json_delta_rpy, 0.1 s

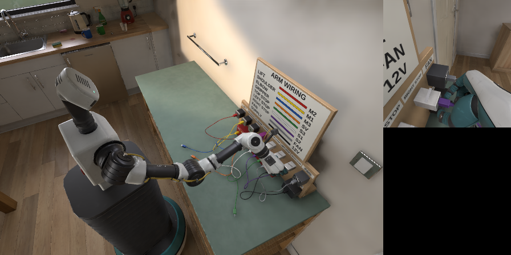R 638 -511 166, 54 -20 -82, -32 -95 2, 13, tips 15 28 124, 15 67 125, 6 44 71, -10 40 65, -22 40 59. Base. Camera 3 -695 1039, 40 57 -72, 78 -62 -6

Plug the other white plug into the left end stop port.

{"arm": {"position": {"x": -0.9, "y": -0.3, "z": 0.4}}}
